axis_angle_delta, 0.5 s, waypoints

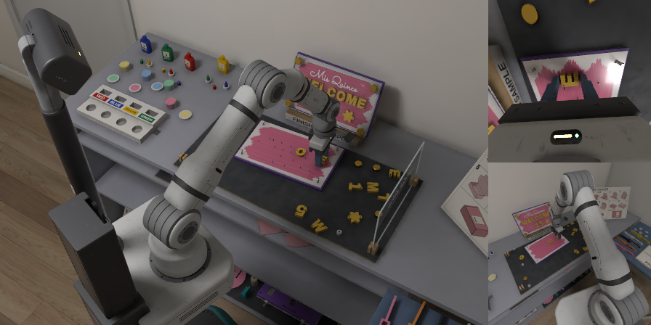R 656 67 37, 0 0 -100, -93 -36 0, 42. Base. Camera -318 -828 1487, 40 54 -74, 77 -63 -5

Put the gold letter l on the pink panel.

position: 0.6 -2.4 3.0; rotation: -0.01 0.00 1.00 0.5; gripper: 2.3
base: 0.0 0.0 0.0
